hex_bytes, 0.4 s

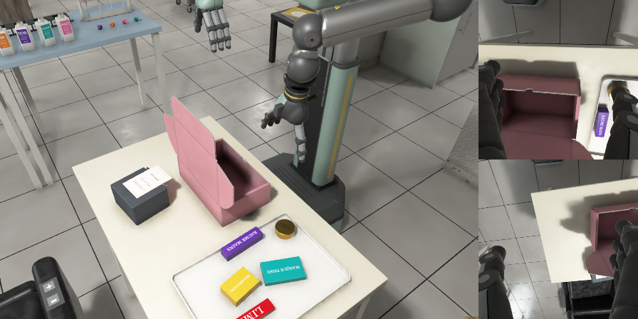R -90 446 1065, 0 100 0, 52 0 -85, 126, tips 0 -75 145, 23 74 147, 0 74 147, -23 74 147. L 125 623 799, -8 99 12, 49 14 -86, 126, tips 0 76 145, 23 -74 147, 0 -74 147, -23 -74 147. Base. Camera 805, 0 66 75, 100 0 0

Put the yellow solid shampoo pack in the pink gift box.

80080080080080080000080080080080080080080080080080080080075D8AF7BA6D97F558D000800800800800800800800800800800800800800800800
